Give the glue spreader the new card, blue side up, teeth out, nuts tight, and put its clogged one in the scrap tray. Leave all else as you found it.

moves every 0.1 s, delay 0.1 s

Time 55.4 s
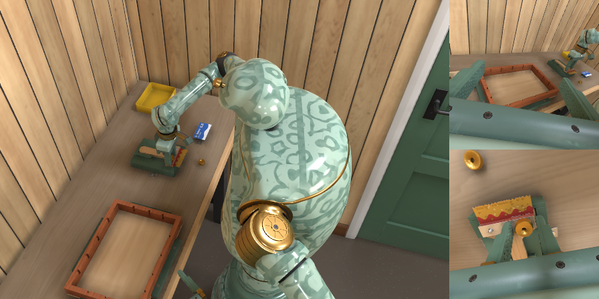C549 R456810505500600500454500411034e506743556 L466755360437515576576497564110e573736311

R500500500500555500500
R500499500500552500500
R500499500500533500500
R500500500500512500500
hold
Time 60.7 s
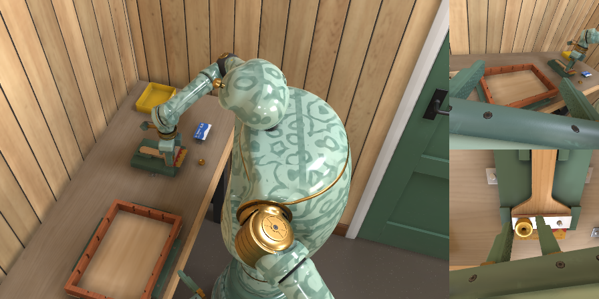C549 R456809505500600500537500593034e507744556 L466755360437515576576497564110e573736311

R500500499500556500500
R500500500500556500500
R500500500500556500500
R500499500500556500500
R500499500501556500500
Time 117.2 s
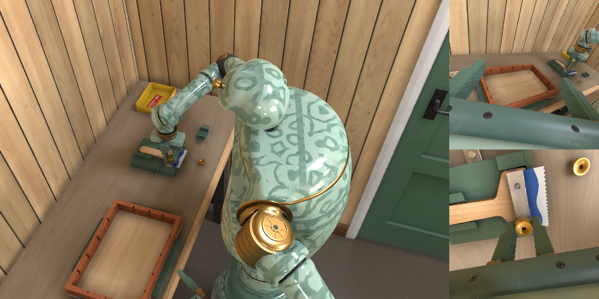C549 R456809505500600500590500457024e507745556 L466755360437515576576497564110e573736311

R501501500500557500500
R501500500500557500500
R501500500500556499500
R500500500500556500500
R500500500500556500500
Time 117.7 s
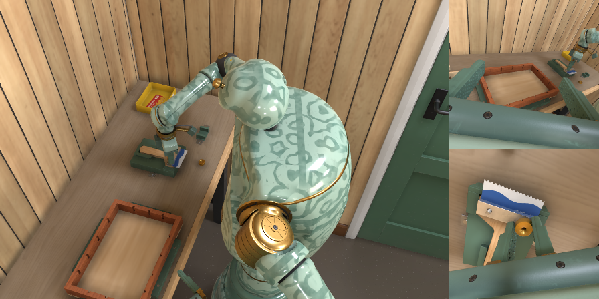C549 R456809505500600500508500400024e506744556 L466755360437515576576497564110e573736311

R500500500500556500500e501503499
R501500500500556500500
R501500500500555500500
R501500500500556500500
R500500500500552500510
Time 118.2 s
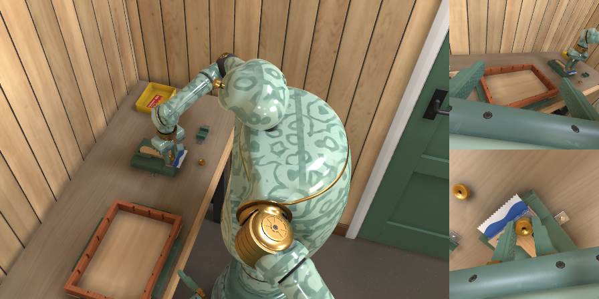C549 R456809505500600500413499452026e507744556 L466755360437515576576497564110e573736312

R500500500500532500500
R500500500500512500500
hold
hold
hold
R500499500500477500500
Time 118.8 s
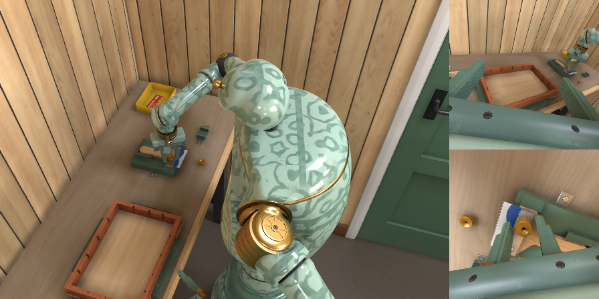C549 R456809505500600500405500469034e507744556 L466755360437515576576497564110e573736311

R500499500500454500500
R500500500500444500500
R500500500500444500500
R501500500500444500500
R500500500500444500500
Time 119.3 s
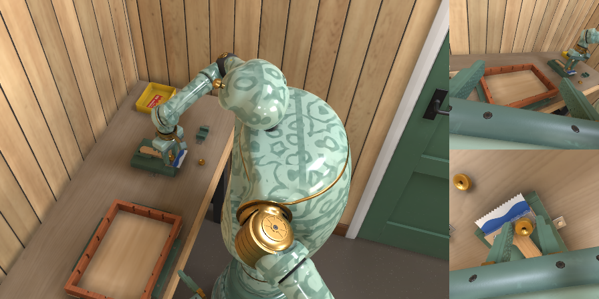C549 R456809505500600500461499408034e507744556 L466755360437515576576497564110e573736312

R500500500500445500500
R500499500500444500500
R500499500500444500500
R500500500500444500500
R500500500500444500500
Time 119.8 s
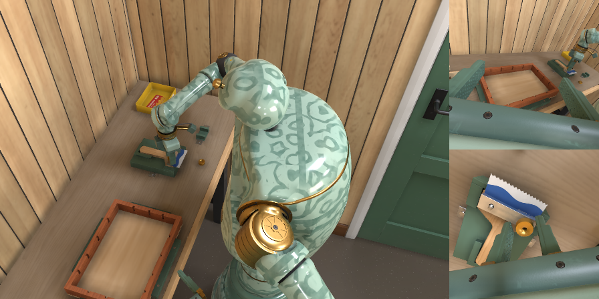C549 R456809505500600499560500420034e507744556 L466755360437515576576497564110e573736311

R501500500500445500500e501504498
R500500500500445500500
R500500500500444500500
R500499500500445500500
R500499500500445500500
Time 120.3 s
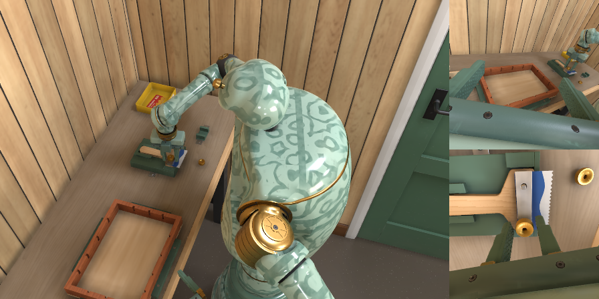C549 R456809505500600500599500511034e507745556 L466755360437515576576497564110e573736311

R500500500500444500500
R501500500500444500500
R501500500500445500500
R500500500500445500500
R500500500500444500500
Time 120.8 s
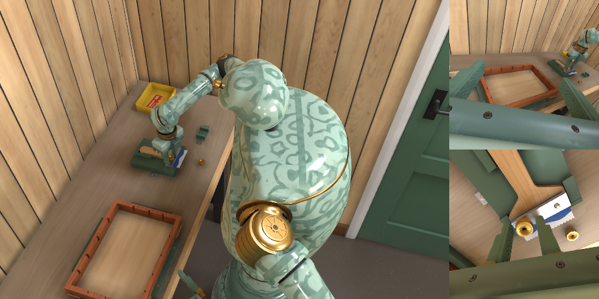C549 R456809505500600500541500591034e507745556 L466755360437515576576497564110e573736311

R500499500499444500500
R500499500499444500500
R500500500500444500500
R500500500500445500500
R500500500500448500500
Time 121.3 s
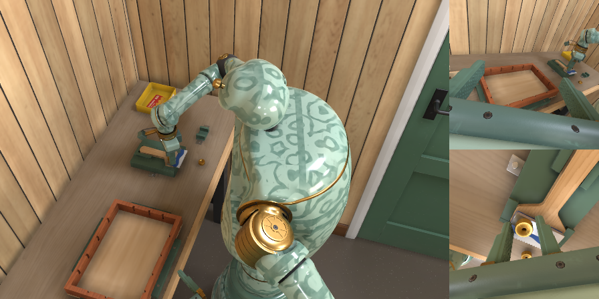C549 R456809505500600500441500581034e507745556 L466755360437515576576497564110e573736312

R500499500500468500500
R501500500500489500500
hold
R500500500500500500466
R500499500
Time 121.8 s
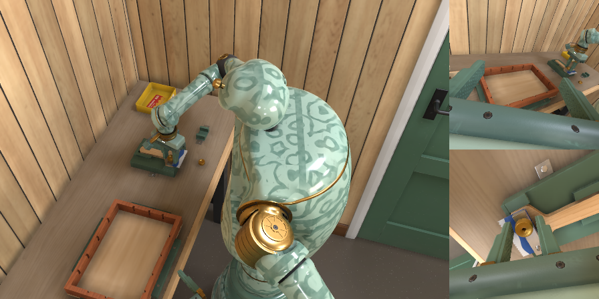C549 R456809505500600500414500552024e507745556 L466755360437515576576497564110e573736311

hold
hold
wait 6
R500499500500523500500e502502499
R500499501500546500500
R500499501500555500500
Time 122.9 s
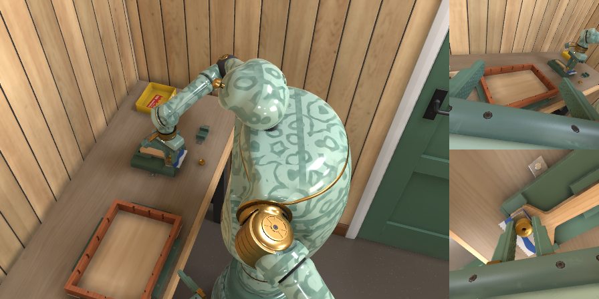C549 R456809505500600500436500577024e507746556 L466755360437515576576497564110e573736311

R500499501500556500500
R500499500501556500500
R500499500501555500500
R500499501501556500500
R500499501500556500500
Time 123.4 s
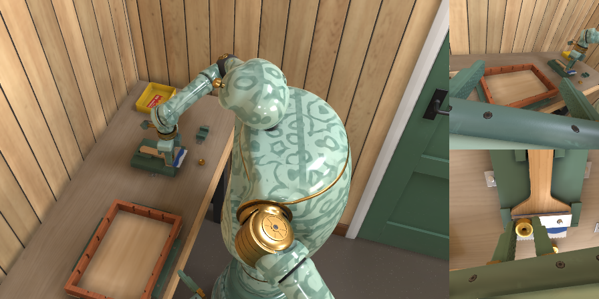C549 R456809505500600500534500594024e507745556 L466755360437515576576497564110e573736311

R501500501500556501500
R501500501501555500500
R501499500501556500500
R501499500501556500500
R501499500500556500500
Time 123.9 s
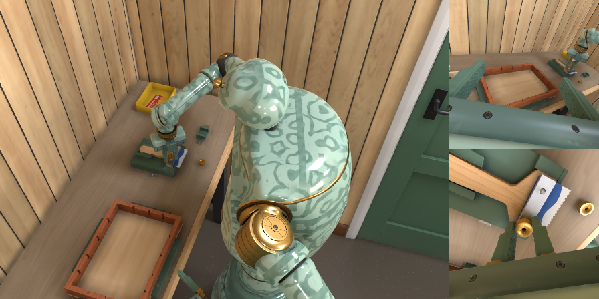C549 R456809505500600500599500517024e507744556 L466755360437515576576497564110e573736311

R501499500500556500500e501502500
R501500500500555500500
R501500500500556500500
R500499500500556500500
R500499500500556500500
